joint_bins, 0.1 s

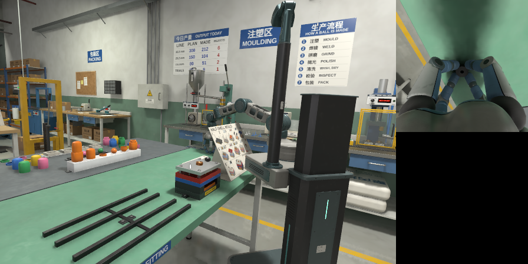R joints 16 -46 62 55 0 62 -43, 670 214 820, 0 0 -100, 30 95 0, 25, tips 0 -21 158, 22 0 158, 0 23 159, -23 0 158. Torso joints 581. Base. Camera -894 746 1207, 95 -26 -15, -26 -97 5

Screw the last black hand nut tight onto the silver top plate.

128 128 128 128 128 128 128 14 128 129 126 127 128 126 128 126 125 130 128 126 128 128 128 128
